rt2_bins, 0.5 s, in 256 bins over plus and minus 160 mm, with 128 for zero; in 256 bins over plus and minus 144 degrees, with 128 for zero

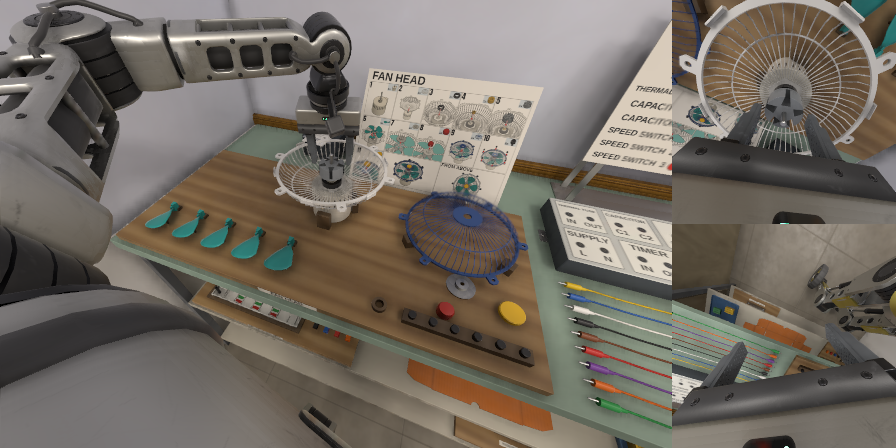R 206 -365 258, 0 0 -100, -76 65 0, 110. L 498 299 185, 15 7 -99, -45 89 -1, 61. Base. Head 32 47. Camera 108 42 478, 58 36 -73, 53 -85 0

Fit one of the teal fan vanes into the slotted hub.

0 128 128 128 128 128 128 0 101 129 154 123 126 153 185 128 128 128 128 128
